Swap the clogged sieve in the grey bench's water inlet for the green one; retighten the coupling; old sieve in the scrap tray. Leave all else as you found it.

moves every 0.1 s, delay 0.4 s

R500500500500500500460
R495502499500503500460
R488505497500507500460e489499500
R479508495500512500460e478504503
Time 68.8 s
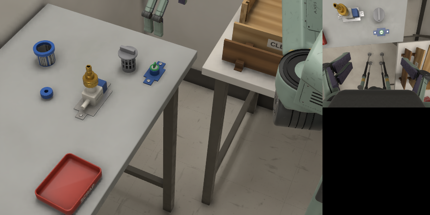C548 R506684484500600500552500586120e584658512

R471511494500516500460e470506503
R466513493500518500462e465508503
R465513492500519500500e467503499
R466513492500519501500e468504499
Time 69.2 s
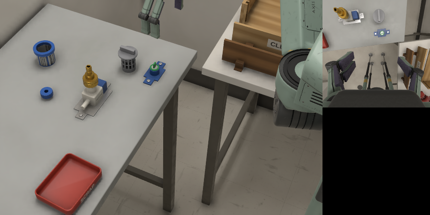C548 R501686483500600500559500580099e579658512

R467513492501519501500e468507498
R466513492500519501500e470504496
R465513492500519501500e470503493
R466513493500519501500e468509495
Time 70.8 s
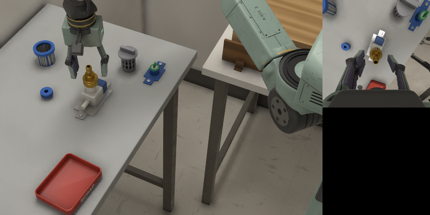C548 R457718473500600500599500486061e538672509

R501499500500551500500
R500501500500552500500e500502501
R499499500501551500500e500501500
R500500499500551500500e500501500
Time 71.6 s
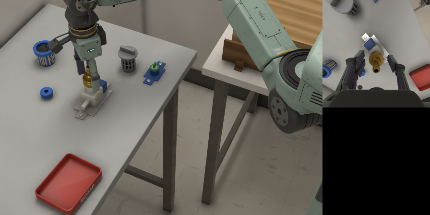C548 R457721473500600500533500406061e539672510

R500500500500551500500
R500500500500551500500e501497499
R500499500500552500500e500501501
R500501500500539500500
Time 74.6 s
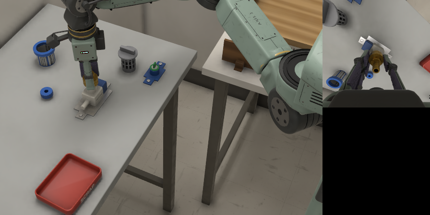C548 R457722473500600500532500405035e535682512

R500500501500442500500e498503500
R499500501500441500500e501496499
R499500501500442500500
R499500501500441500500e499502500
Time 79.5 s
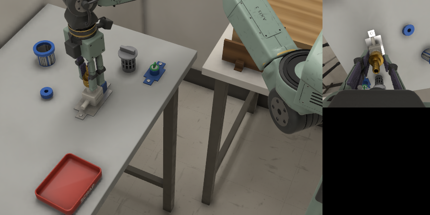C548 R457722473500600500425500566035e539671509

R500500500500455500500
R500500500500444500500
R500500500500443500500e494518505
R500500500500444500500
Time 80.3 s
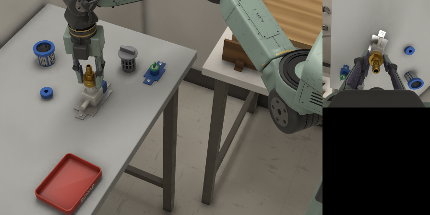C548 R457722473500600500400500491035e537678511

R500500501500444500500
R499500501500444500500
R499500500500444500500e501499500
R499500500500444501500
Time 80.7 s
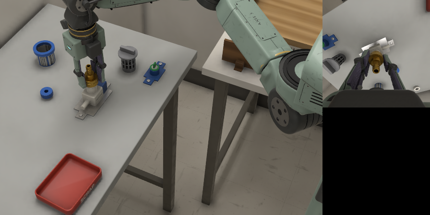C548 R457721473500600500438500421035e536681512

R499500500500444501500e500502501
R499500500500442501500e502497500
R499500500500443501500
R499500500500444500500e501503501
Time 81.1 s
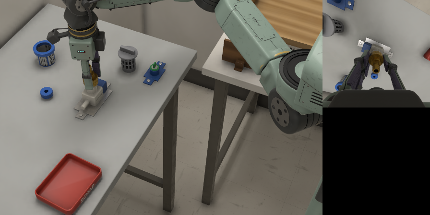C548 R457721473501600500512500401035e535682512

R499500500500444500500e503496500
R499500500500443500500
R499500500500443500500
R499500500500443500500e500501500
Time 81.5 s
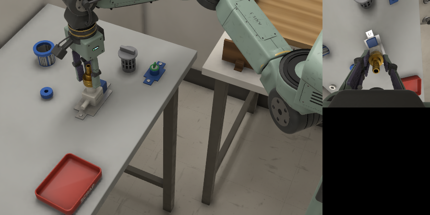C548 R457721473500600500581500441035e535682512

R499500500500443500500e501495499
R499500500500443500500
R499500500499444500500e501499500
R499500500500443500500e503496500
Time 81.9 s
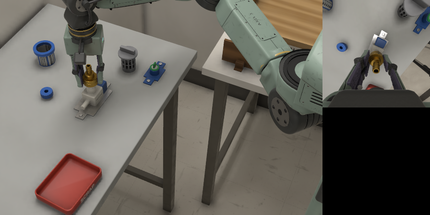C548 R457721473500600500598500518035e535682512

R500500499500443500500
R500500499500443500500
R500500499500446500500
R500500500500466500500
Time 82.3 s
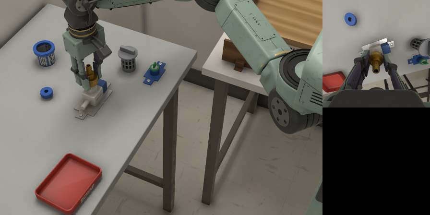C548 R457721473500600500556500583035e536681511

hold
R500501500500498500500
hold
R500501500500500500510
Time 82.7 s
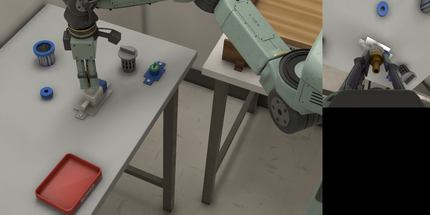C548 R457721473500600500482500598035e534685512

R500501500500500500509
R500500500
hold
R500500500500504500500
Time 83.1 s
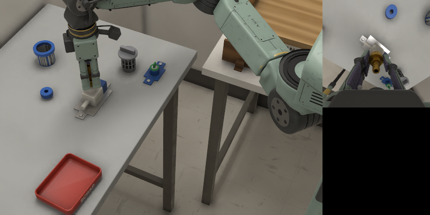C548 R457721473500600500478500597035e534685512

R500500500500523500500
R500500500500543500500
R500499500500554500500
R500500500500556500500
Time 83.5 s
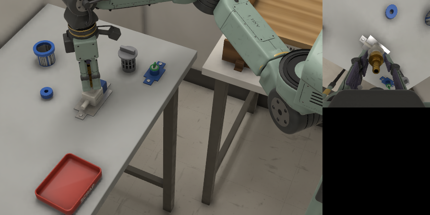C548 R457721473500600500478500598044e534685512

R500500500500557500500
R500500500500558500500e506484497
R500500500499556500500
R500500500500556501500
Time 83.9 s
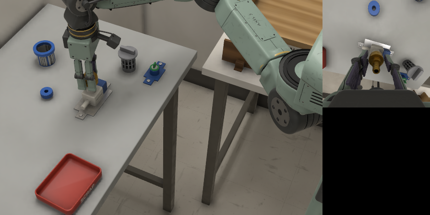C548 R456721473500600500536500593044e536681511

R500500500500556500500
R500499500500556500500e503492498
R500500500500556500500e501498500
R500500500500557500500e501499500
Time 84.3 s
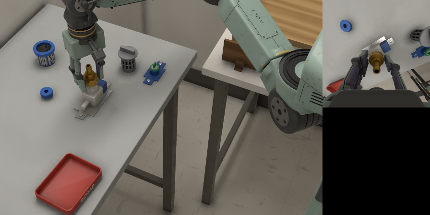C548 R457721473500600500593500537044e538674510

R500500500500557500500e500502501
R500500500500556500500
R500500500500556500500e500503501
R500500500500557500500e501501501
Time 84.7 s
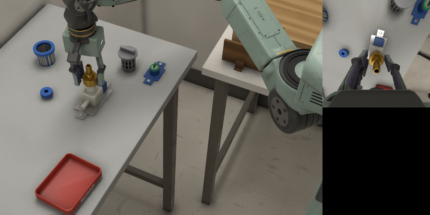C548 R457721473500600500591500459044e538672509

R500500500500557500500e501499500
R500499500500558500500e500500500
R500500500500556500500
R500501500500556500500e499503501
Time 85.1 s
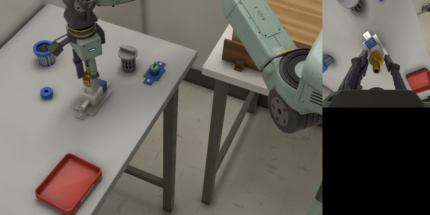C548 R457721473500600500534500406044e538673509

R500500500501557500500
R500500500500556500500e499503501
R500499500500557500500e499503501
R500501500500556500500
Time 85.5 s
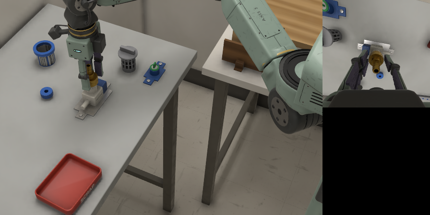C548 R456721473500600500454500411044e538672509

R500500500500556500500e500499500
R500499500500557500500e500500500
R500501500500556500500
R500500500500552500460
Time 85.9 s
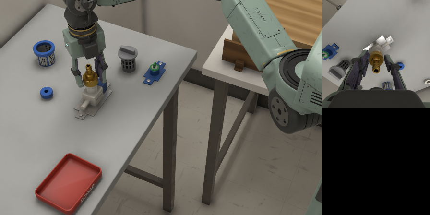C548 R457721473500600500404500471044e538672509

R500499500500534500460
R500500500500512500460
R500501500500501500460
hold
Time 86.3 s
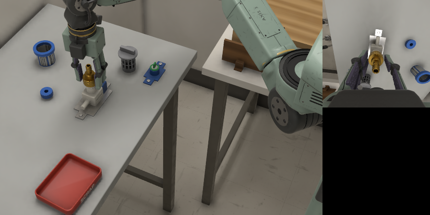C548 R457722473500600500413500550044e539669508

R500501500500499500500
hold
hold
hold
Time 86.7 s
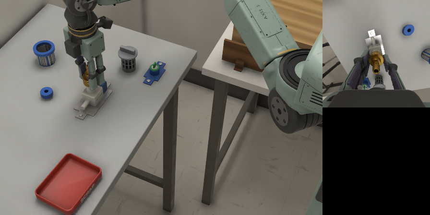C548 R457721473500600500424500566035e540668508

R500500500500477500500
R500500500500455500500
R500500500500445500500
R500500500500444500500
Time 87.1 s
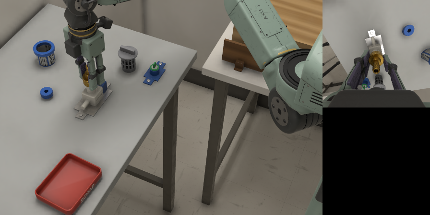C548 R457721473500600500424500565035e540668508

R500500500500445500500e494518505
R500500500500443500500
R500500500500444500500
R499500500500443500500
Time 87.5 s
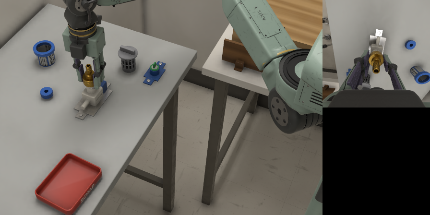C548 R457721473500600500401500511035e538673510

R499500500500443500500
R499500500500443500500e497505500
R499500500500444500500e499499499
R499500500500444500500
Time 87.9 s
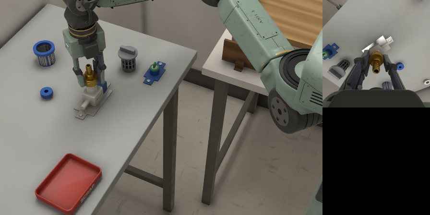C548 R457721473500600500423500436035e536680511

R499500500500444500500e501499500
R499500500500444500500e503496500
R499501500500444500500
R499500500500444500500e500500500
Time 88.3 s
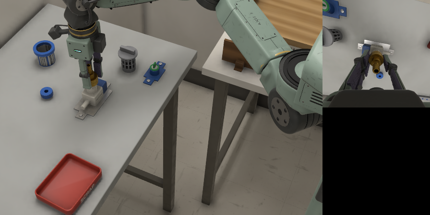C548 R457721473500600500494500400035e535682512

R499500500500444500500e500497499
R499501500500444500500
R499501500500444500500e499505501
R499501500500443500500e501498500
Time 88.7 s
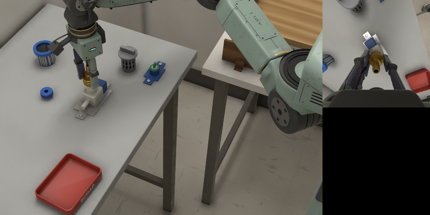C548 R457721473500600500567500426035e535681511

R499501500500444500500
R499501500500443500500e500501500
R499501500500444500500e501496499
R500501500500443500500
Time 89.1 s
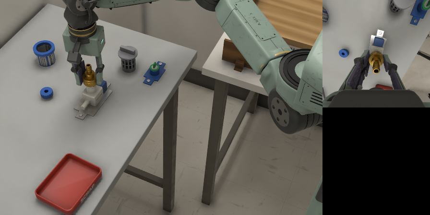C548 R457721473500600500600500497035e535681511

R500501500500444500500e498502500
R500501500500444500500e501496499
R500501500500443500500
R500501500500447500500
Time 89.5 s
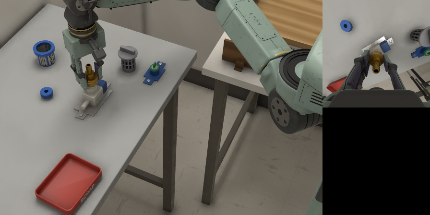C548 R457721473500600500571500571035e535681512

R500501500500467500500
R500501500500487500500
hold
hold
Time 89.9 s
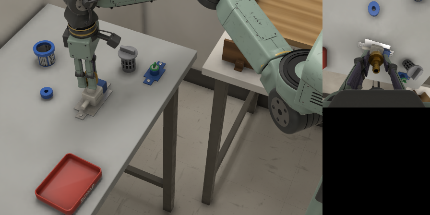C548 R457721473500600500498500600035e535682512

R500501500500501500510
R500501500500501500509
hold
hold
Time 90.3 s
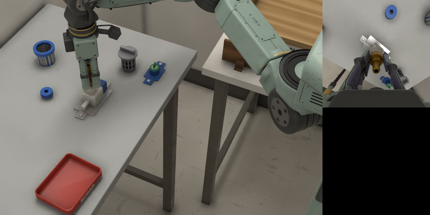C548 R457721473500600500478500598035e535683512

hold
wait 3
R500499500500504500500
R500500500500523500500
R500500500500544500500
